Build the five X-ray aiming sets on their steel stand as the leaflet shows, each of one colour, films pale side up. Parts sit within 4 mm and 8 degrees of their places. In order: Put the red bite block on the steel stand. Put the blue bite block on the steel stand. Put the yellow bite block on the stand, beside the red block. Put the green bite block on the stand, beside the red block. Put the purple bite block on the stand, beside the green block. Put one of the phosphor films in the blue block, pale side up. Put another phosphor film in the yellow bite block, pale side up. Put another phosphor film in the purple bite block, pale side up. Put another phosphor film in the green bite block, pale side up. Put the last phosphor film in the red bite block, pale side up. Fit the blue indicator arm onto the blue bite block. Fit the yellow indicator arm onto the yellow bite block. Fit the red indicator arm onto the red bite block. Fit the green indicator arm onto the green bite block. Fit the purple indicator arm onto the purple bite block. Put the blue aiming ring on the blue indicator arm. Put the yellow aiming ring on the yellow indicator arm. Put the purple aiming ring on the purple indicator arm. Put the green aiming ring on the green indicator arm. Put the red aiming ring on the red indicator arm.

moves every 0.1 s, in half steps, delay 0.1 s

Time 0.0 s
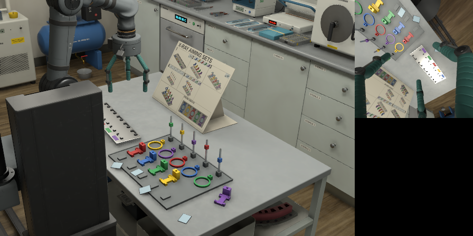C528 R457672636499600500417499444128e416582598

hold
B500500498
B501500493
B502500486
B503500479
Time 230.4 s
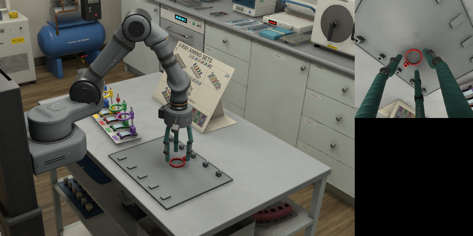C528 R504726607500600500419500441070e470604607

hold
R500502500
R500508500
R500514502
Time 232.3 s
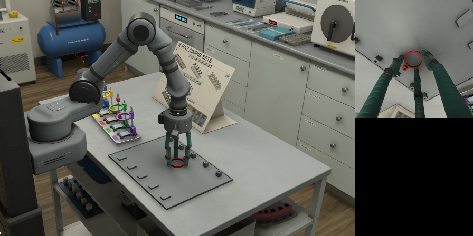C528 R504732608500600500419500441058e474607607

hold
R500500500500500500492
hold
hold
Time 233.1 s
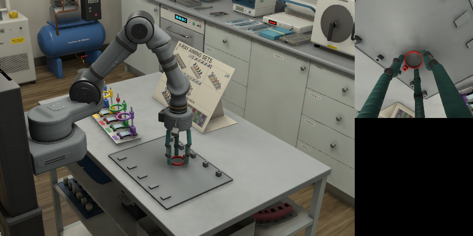C528 R504727608500600500419500441057e472606607

R486390512
R464396539500502502500
R440414570500504502500
R423438590500504502504
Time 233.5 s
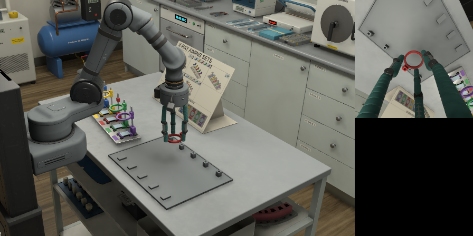C528 R499705613501600500418501442057e455595609

R413456599
R411468602501504504500
R409476602
R408480604500504502500e430498539
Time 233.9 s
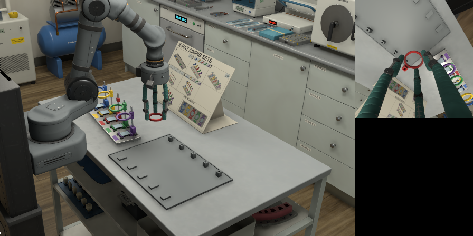C528 R481696635500600500417500445057e435591616

R408482604500504502500e434500537
R408486604502504502500
R410488604502504500500
R411492602502504500500
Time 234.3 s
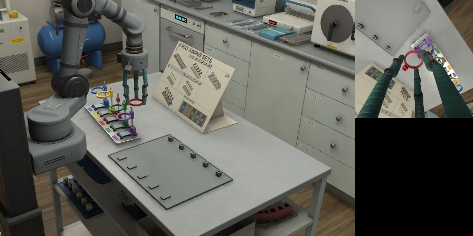C528 R458692660501600499415500448057e419591626

R409496602
R416502595502502502500
R430508579502504502500
R454516554
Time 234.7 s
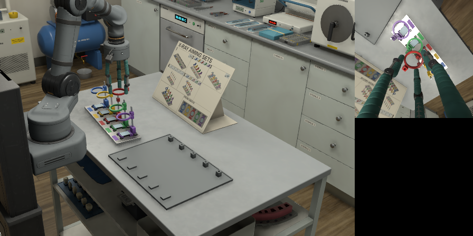C528 R440692680500600498413499450057e412593636

R473520533
R490514515
hold
hold
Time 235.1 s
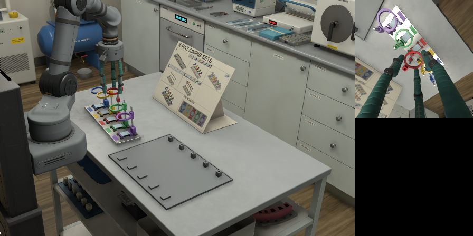C528 R436695685500600499413500450057e412594639

hold
R488506500
R476512501500498498500
R480510499
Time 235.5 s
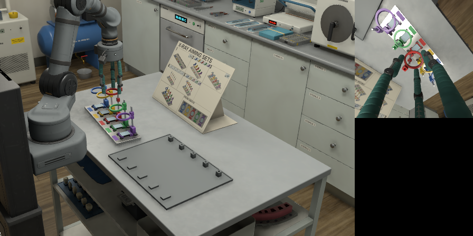C528 R435696684500600500413500450057e411594639

hold
R500500500
hold
hold
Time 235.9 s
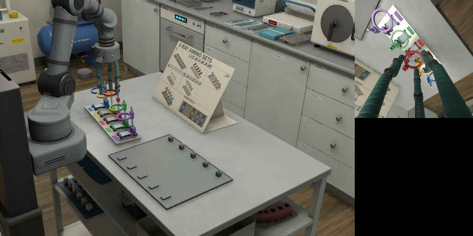C528 R433697684501600500414500449057e409594639

R500500500
R500502500
R502506500
R500508500
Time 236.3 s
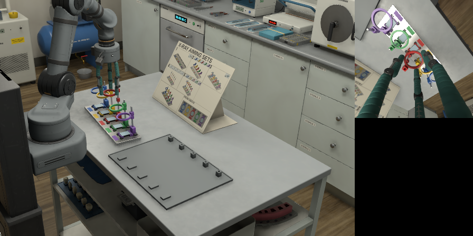C528 R433697684501600500414500449057e409594639

R500510500
R498510500
R500510502
R500510502
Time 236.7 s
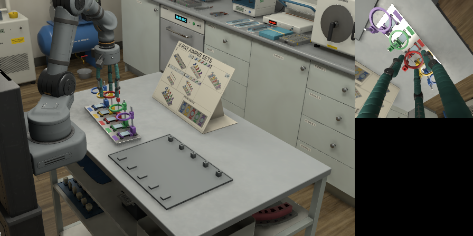C528 R433699684501600500414500449057e410594640

R500510502
R500510502
R500512500
R500512500
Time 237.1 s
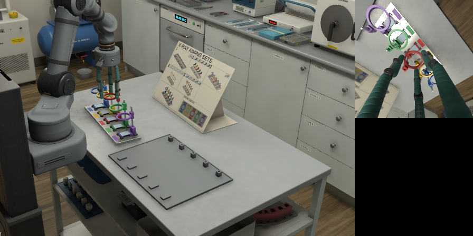C528 R433702685501600500414500449057e410595642

R500512502
R498510502
hold
R500502500
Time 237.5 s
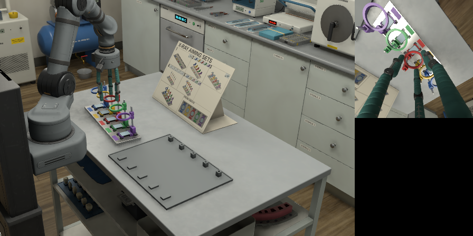C528 R433704685501600500414500449057e411595643

hold
hold
R500502500498502500510
hold
hold
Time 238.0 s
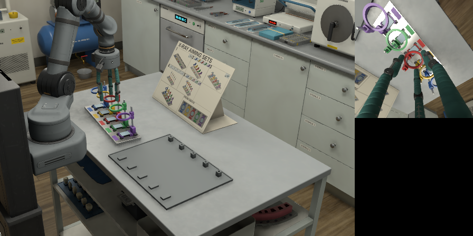C528 R433704685501600499413500450059e411596643

hold
R502496500
R505474495
R514448486500498500513
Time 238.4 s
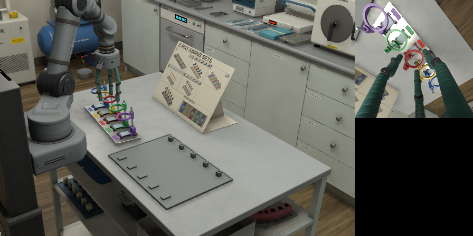C528 R433704685501600499413500450067e411596643

R541440453e501482450
R570446421e511482437
R587456399e521484434
R592464390e525488439
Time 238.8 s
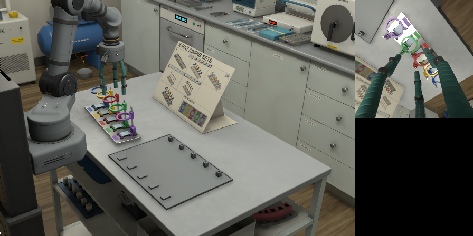C528 R441692676501600500414501449078e411592632

R593470386e528492447
R591474386e529494454
R591478384e534498460
R590480381498500502500e541500465
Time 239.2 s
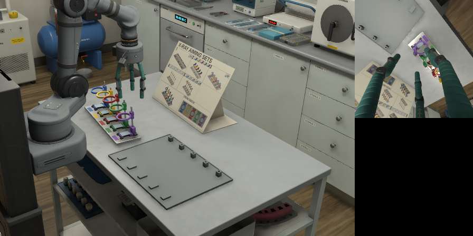C528 R461685652501600501414501449080e416589620

R581490388
R571500401
R551512426
R531522456
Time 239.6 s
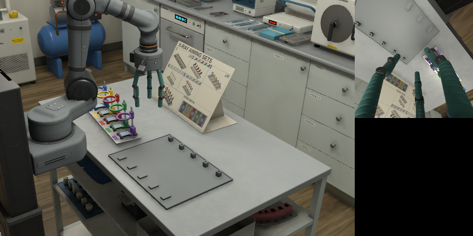C528 R479683628500600501414500449080e426589612

R513516482
hold
R498500498
hold
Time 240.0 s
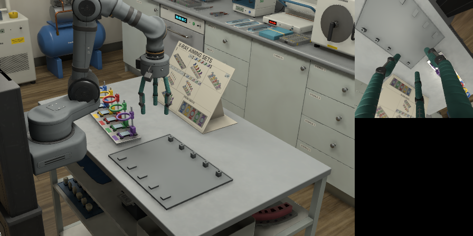C528 R483686623500600500414500449080e430590611

hold
hold
hold
hold
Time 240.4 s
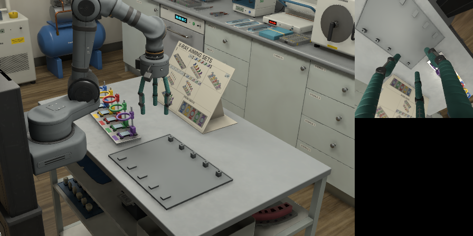C528 R483686622500600500414500449080e429590611

hold
hold
hold
hold
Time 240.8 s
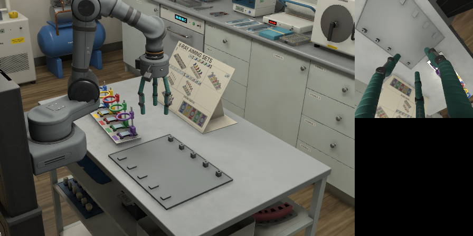C528 R483686622500600500414500449080e429590611

done
